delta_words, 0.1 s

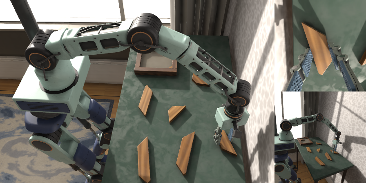R 261 969 543, -1 100 0, -97 -1 -23, 42. Base. Camera 1000, -6 77 64, 100 8 0

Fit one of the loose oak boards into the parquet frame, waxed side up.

R up 2 close 10 B500500500
